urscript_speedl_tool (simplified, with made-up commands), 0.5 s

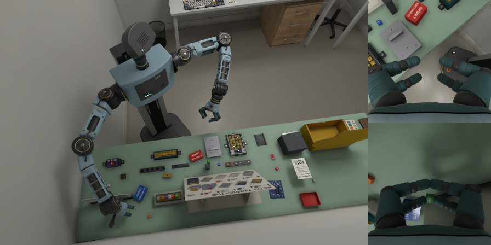R -411 1202 71, 0 100 -1, -98 0 22, 0, tips 19 -6 108, 19 7 108, -19 14 108, -19 -13 108. L 74 1126 582, -35 79 -50, -82 0 57, 29, tips 19 22 109, 19 -23 109, -19 -22 109, -19 23 109. Base. Camera 2055, -6 89 45, 100 6 0

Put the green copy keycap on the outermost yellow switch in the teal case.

right: speedl(in_tool([0.000, -0.001, -0.013, 0.00, 0.00, 0.00]), a=5)
right: rq_move(255)
right: set_thumb([0.000, -0.003, 0.002])
right: set_index([0.000, 0.005, 0.003])
right: set_middle([0.000, 0.005, 0.003])
right: set_ring([0.000, -0.005, 0.003])
left: speedl(in_tool([0.000, 0.000, 0.000, 0.00, 0.00, 0.00]), a=5)
left: rq_move(189)
left: set_thumb([0.000, 0.000, 0.000])
left: set_index([0.000, 0.000, 0.000])
left: set_middle([0.000, 0.000, 0.000])
left: set_ring([0.000, 0.000, 0.000])
set_base([0.000, 0.000, 0.000])
